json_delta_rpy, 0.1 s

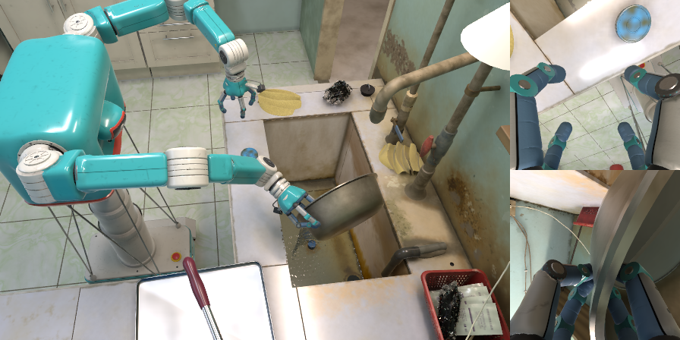R 682 -329 137, 64 -71 -28, 71 43 56, 1, tips 0 -7 120, 7 0 120, 0 7 120, -9 0 120. L 501 130 167, 1 0 -100, 26 -97 0, 80, tips 0 46 123, 46 0 123, 0 -47 123, -46 0 123. Camera 459 -843 1083, 6 60 -79, 99 -11 -1

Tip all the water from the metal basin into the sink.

{"right": {"position": {"x": -0.4, "y": 1.0, "z": 1.2}, "rotation": {"roll": -2.9, "pitch": -1.2, "yaw": -0.6}, "grip": 0.00}}
